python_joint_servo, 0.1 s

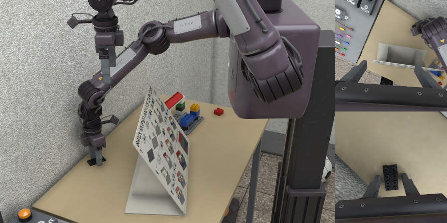R joints 78 12 -127 45 -53 17 99, 593 -187 13, 0 0 -100, -55 83 0, 49. L joints 152 -3 -137 90 -37 61 -173, 483 -11 445, 0 0 -100, 0 -100 0, 110. Torso joints 877. Base. Camera 305 1059 902, 1 -87 -48, -100 -1 -1
right.servo_j([1.364, 0.209, -2.209, 0.780, -0.919, 0.301, 1.726])
right.gripper.move(0.049)
left.servo_j([2.652, -0.060, -2.391, 1.574, -0.638, 1.073, -3.015])
left.gripper.move(0.110)
torso.move(0.877)
base.move(0.000, 0.000, 0.000)

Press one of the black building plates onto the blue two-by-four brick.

right.servo_j([1.365, 0.217, -2.206, 0.794, -0.913, 0.287, 1.730])
right.gripper.move(0.009)
